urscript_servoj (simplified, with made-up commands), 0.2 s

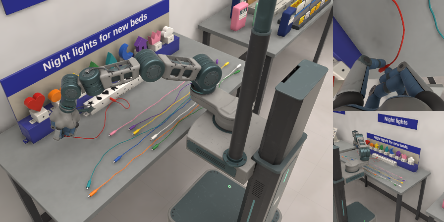R joints 5 -72 60 41 15 61 -65, 516 524 106, 24 23 -94, -47 88 9, 3, tips 0 -23 156, -16 0 128, 0 -1 145, 22 0 96. Torso joints 575. Base. Camera -391 924 1056, 49 -56 -67, -75 -66 0
servoj([0.0905, -1.2536, 1.0401, 0.7139, 0.2661, 1.0573, -1.1398])
rq_move(250)
set_thumb([0.000, -0.023, 0.156])
set_index([-0.016, 0.000, 0.128])
set_middle([0.000, -0.001, 0.145])
set_ring([0.022, 0.000, 0.096])
set_torso([0.575])
set_base([0.000, 0.000, 0.0000])

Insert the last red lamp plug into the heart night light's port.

servoj([0.1175, -1.2207, 1.0536, 0.6721, 0.1773, 1.0538, -0.9615])
rq_move(255)
set_thumb([0.000, -0.009, 0.150])
set_index([-0.017, 0.000, 0.127])
set_middle([0.000, -0.012, 0.135])
set_ring([0.023, 0.000, 0.099])
set_base([0.000, 0.000, 0.0001])
